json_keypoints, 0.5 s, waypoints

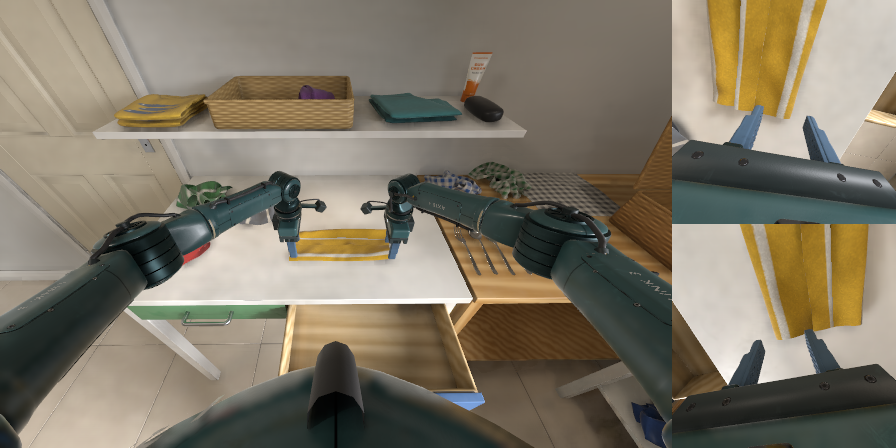R 587 -163 868, -1 0 -100, 100 -1 -1, 55. L 586 122 877, 1 0 -100, -100 -2 -1, 55. Base. Head 0 43. Camera 112 0 1404, 73 0 -68, 0 -100 0
{"right": {"points": [587.7, -163.2, 988.1, 549.6, -162.3, 868.4, 624.4, -163.4, 867.9]}, "left": {"points": [585.5, 122.1, 996.5, 549.0, 121.5, 876.3, 623.6, 122.7, 876.8]}, "base": [0.0, 0.0, 0.000], "head": [0.000, 0.750]}

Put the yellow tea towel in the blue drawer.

{"right": {"points": [585.2, -152.0, 967.4, 550.8, -152.3, 847.4, 619.6, -152.5, 847.4]}, "left": {"points": [586.4, 121.3, 972.4, 553.3, 120.8, 852.1, 621.1, 121.9, 852.6]}, "base": [0.2, 0.0, 0.000], "head": [0.002, 0.748]}
